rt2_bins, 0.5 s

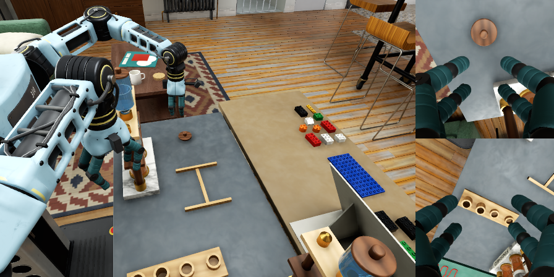R 313 -200 311, -1 0 -100, 86 50 -1, 58, tips 19 -37 131, 19 37 131, -19 37 131, -19 -37 131. L 507 221 154, -2 1 -100, -25 -97 -1, 33, tips 19 25 131, 19 -25 131, -19 -25 131, -19 24 131. Base. Camera 405 -601 731, 20 72 -67, 97 -25 2

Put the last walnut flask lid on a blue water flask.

0 128 128 128 128 128 128 123 128 128 128 128 128 128 128 128 128 128 128 128 130 129 68 128 128 126 179 128 128 128 128 128 128 128 128 128 128 128 128 128 128 128
